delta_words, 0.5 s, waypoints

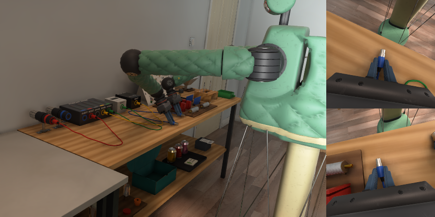R 160 586 1948, 44 86 -26, -50 0 -87, 18. L 106 590 1777, 53 83 -18, -33 0 -94, 17. Camera 607, 3 28 96, 100 -9 0

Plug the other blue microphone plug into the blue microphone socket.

R right 5 up 135 near 66 tipaway 1 cw 33 tipleft 1 close 17 L right 6 up 138 near 107 tipaway 2 cw 34 tipleft 2 close 17
